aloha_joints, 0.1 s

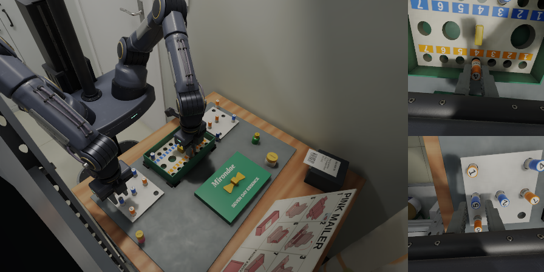R joints -3 32 -5 99 -23 50 13, 476 -235 73, 0 1 -100, 0 100 1, 29. L joints -19 50 2 80 -24 60 35, 529 43 79, 0 0 -100, 0 100 0, 15. Torso joints 474. Base. Camera 902 -371 784, -41 53 -75, 77 64 3
[-0.336, 0.868, 0.039, 1.396, -0.418, 1.044, 0.605, 0.13, -0.046, 0.565, -0.085, 1.731, -0.394, 0.878, 0.228, 0.26, 0.474, 0.000, 0.000, 0.000]

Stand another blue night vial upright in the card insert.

[-0.334, 0.881, 0.035, 1.402, -0.421, 1.025, 0.609, 0.11, -0.037, 0.597, -0.093, 1.746, -0.404, 0.824, 0.235, 0.26, 0.474, 0.000, 0.000, 0.000]
